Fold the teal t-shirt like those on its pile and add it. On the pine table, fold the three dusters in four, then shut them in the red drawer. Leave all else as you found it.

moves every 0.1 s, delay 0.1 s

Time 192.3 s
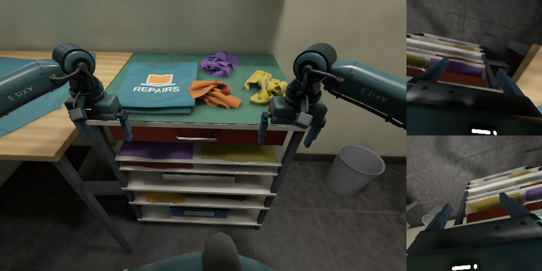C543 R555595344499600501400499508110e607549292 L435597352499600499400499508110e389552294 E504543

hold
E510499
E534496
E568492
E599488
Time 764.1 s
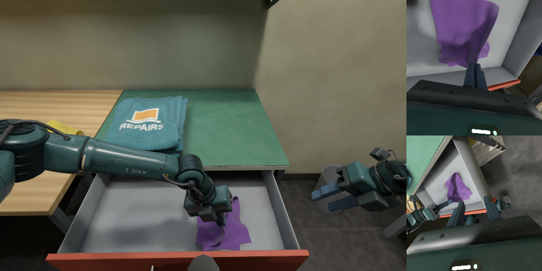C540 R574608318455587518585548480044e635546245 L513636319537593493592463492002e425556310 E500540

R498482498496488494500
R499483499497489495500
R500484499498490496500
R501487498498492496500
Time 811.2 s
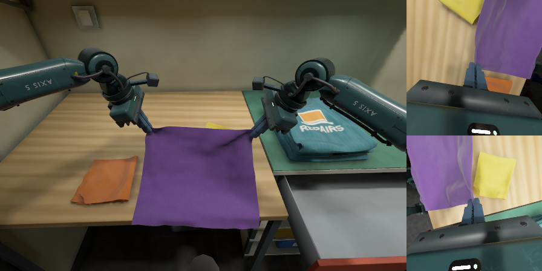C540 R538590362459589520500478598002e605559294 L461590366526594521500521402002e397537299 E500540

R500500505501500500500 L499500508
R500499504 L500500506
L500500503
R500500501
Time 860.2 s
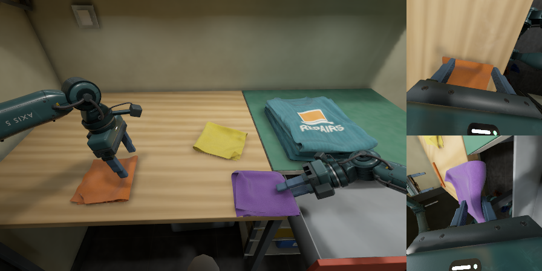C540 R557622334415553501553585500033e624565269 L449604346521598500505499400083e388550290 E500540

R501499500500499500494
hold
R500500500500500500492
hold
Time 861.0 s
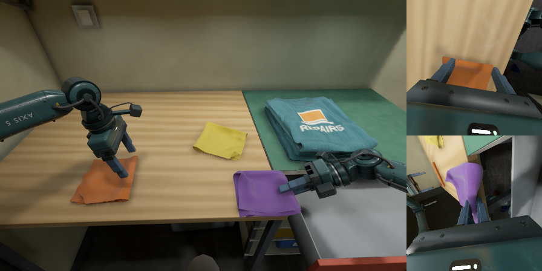C540 R558622334415553500553585500013e624565268 L449604346521598500505499400083e388550290 E500540

R501502500500500500494
hold
hold
hold
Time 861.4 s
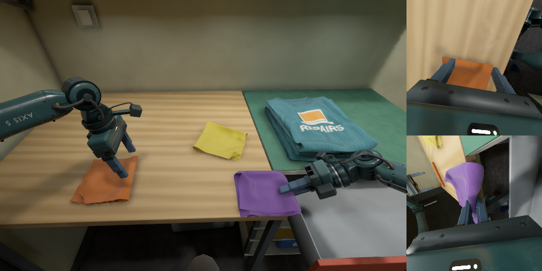C540 R558622334415553500553585500012e624565268 L449604346521598500505499400083e388550290 E500540

R500501500
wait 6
R503500500
R507500499
R514501499
R519501498
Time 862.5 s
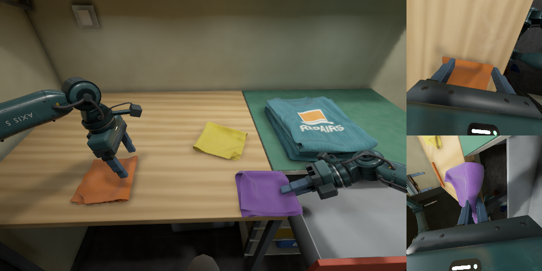C540 R559622334415553500553585500012e624565268 L449604346521598500505499400083e388550290 E500540

R520501498500500499500
R520501498
R519501498500500499500
R519501498
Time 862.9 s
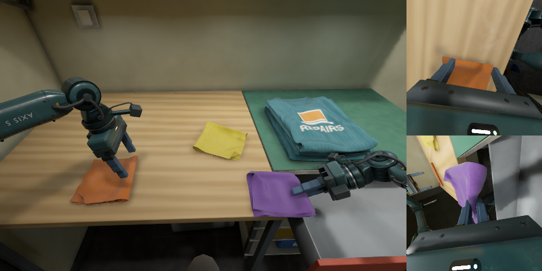C540 R568623333416554500554584500012e625564266 L449604346521598500505499400083e388550290 E500540

R519502497500500499500
R518505497500500498500
R517507497500500498500
R517510497500500497500
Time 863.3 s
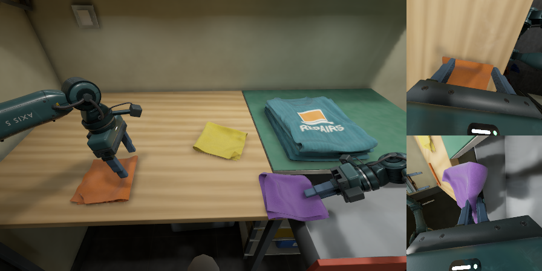C540 R576624332417556500556583500012e627563264 L449604346521598500505499400083e388550290 E500540

R517512497500500497500
R517513496500500497500
R517513497500500497500
R517513497500500497500
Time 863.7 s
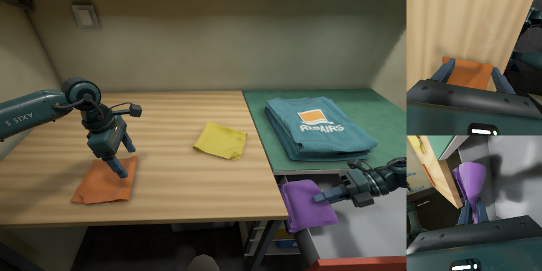C540 R584629331419559500559581500012e627563264 L449604346521598500505499400083e388550290 E500540

R515514497500500497500
R515514497500500496500
R515514497500500495500
R515515498500500495500
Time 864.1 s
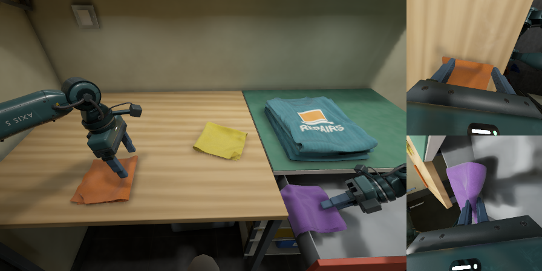C540 R591635329422563500563578501012e626565264 L449604346521598500505499400083e388550290 E500540

R515515498500500496500
R515514498500500496500
R516513498500500495500
R516513499500500494500
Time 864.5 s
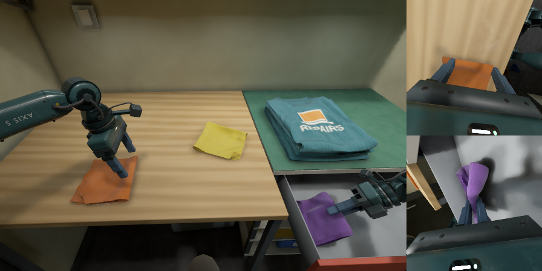C540 R598641328427568500568573501012e625567265 L449604346521598500505499400083e388550290 E500540

R517512499500500494500
R518511499500500494500
R518510499500501494500
R518510499500500494500
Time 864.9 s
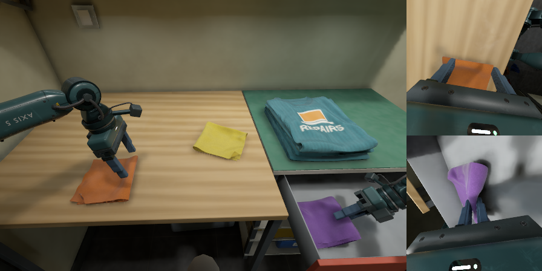C540 R606647327433574500574567500012e624568266 L449604346521598500505499400083e388550290 E500540

R514508500500500495500
R508505500500500497500
R504502500
hold
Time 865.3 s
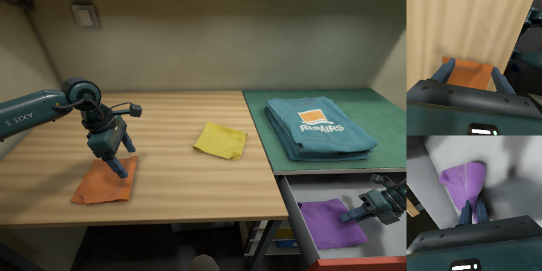C540 R612650327438579500579562500012e623568267 L449604346521598500505499400083e388550290 E500540

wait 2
B500499500
B500496500
B500492500
B500487500
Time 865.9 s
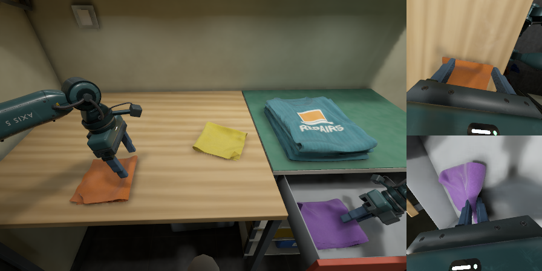C540 R612650327438579500579562500012e623568268 L449604346521598500505499400083e388550290 E500540

B500483500
B500479500
B500476500
B500472500
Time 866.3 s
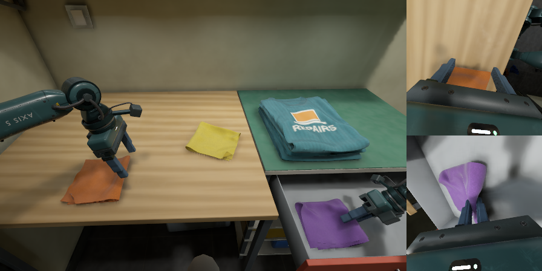C540 R612650327438579500579562500012e623568267 L449604346521598500505499400083e388550290 E500540

B499469501
B499467501
B500466500
B500465500
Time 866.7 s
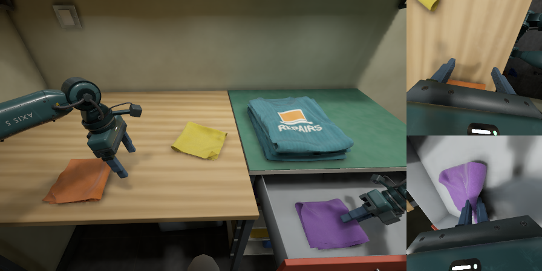C540 R612650327438579500579562500012e623568268 L449604346521598500505499400083e388550290 E500540

B500464500
B500463500
B500463500
B500464501
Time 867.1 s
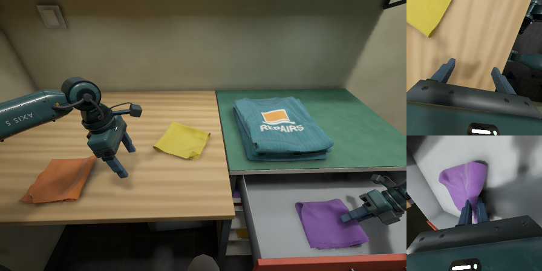C540 R612650327438579500579562500012e623568268 L449604346521598500505499400083e388550290 E500540

B500466501
B499468500
B499470500
B500473500
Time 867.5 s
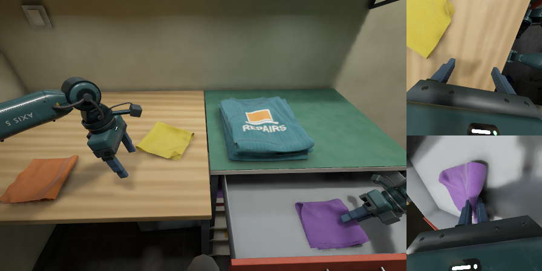C540 R612650327438579500579562500012e623568267 L449604346521598500505499400083e388550290 E500540

L499500500 B500476500
B500479500
B500483500
B500488500
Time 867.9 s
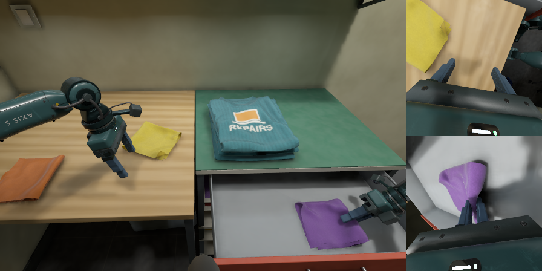C540 R612650327438579500579562500012e623568267 L449604346521598500505499400083e388550290 E500540

B500492500
hold
hold
hold
